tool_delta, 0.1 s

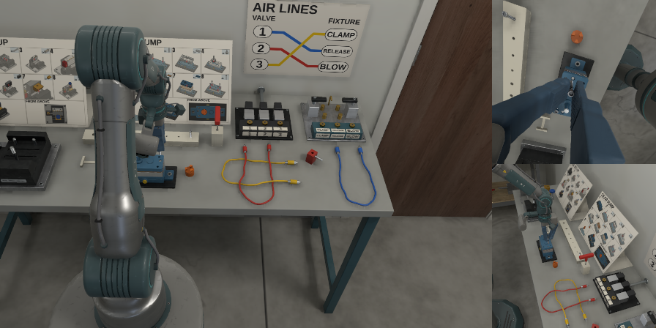R -207 933 919, 0 100 1, 2 1 -100, 8. Camera 1928, 4 73 68, 100 -6 0

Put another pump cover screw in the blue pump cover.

R494526510499500500492
